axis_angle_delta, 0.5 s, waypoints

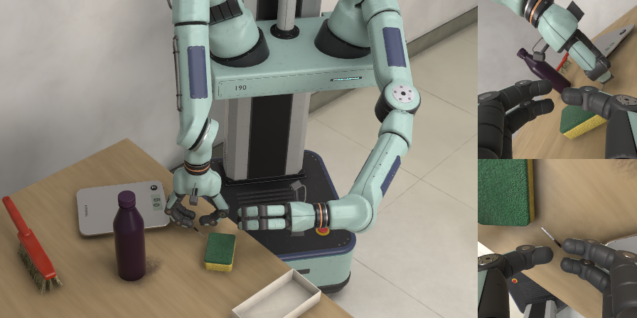R 608 -370 20, 0 0 -100, -32 -95 0, 10, tips 0 -17 158, 15 16 160, -15 16 160. L 695 -288 100, -10 -99 -1, -70 8 -71, 10, tips 0 17 158, 15 -16 160, -15 -16 160. Camera 1993 -596 1390, -75 18 -64, 20 98 4

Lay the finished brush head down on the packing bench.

right position: 0.0 0.0 6.2; rotation: 0.94 -0.23 -0.27 0.8; gripper: 1.0; thumb: 0.0 0.0 0.0; index: 0.0 0.0 0.0; middle: 0.0 0.0 0.0
left position: -0.1 0.0 0.1; gripper: 1.0; thumb: 0.0 -0.1 0.0; index: 0.0 0.0 0.0; middle: 0.0 0.0 0.0
